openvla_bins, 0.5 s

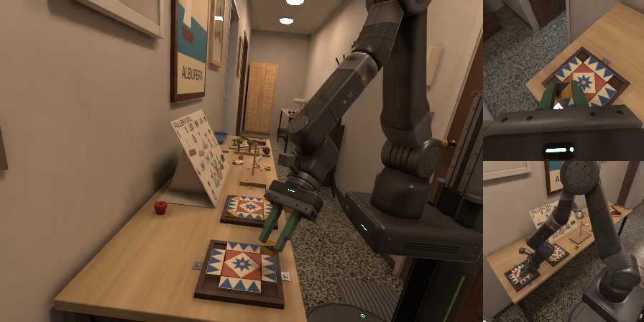R 62 162 503, -50 82 -28, -73 -22 65, 29. Camera 389, 9 -95 -29

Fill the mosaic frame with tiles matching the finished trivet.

128 135 110 130 56 117 0
